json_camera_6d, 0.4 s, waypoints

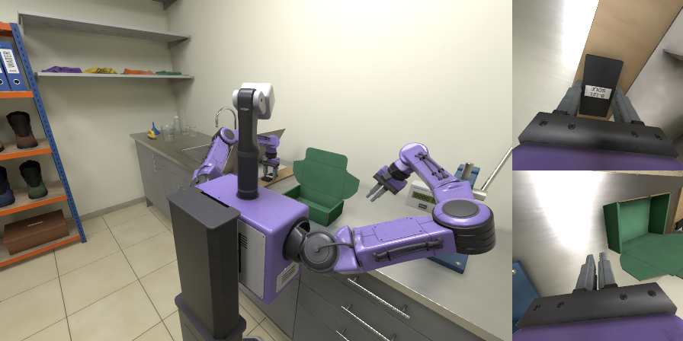R 448 100 883, -35 69 63, -64 -67 37, 10. L 84 35 1381, -2 93 38, -82 -23 52, 53. Base. Camera 579, 2 -93 -37
{"right": {"position": [0.448, 0.100, 0.883], "rotation": [-0.678, 0.271, -0.683, -0.644, -0.667, 0.375], "gripper": 0.010}, "left": {"position": [0.084, 0.035, 1.381], "rotation": [-0.566, 0.297, -0.769, -0.824, -0.232, 0.517], "gripper": 0.053}, "base": [0.000, 0.000, 0.000]}

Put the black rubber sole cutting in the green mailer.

{"right": {"position": [0.447, 0.101, 0.883], "rotation": [-0.679, 0.274, -0.681, -0.644, -0.668, 0.373], "gripper": 0.010}, "left": {"position": [0.084, -0.008, 1.364], "rotation": [-0.570, 0.308, -0.761, -0.821, -0.231, 0.522], "gripper": 0.050}, "base": [0.000, 0.000, 0.001]}
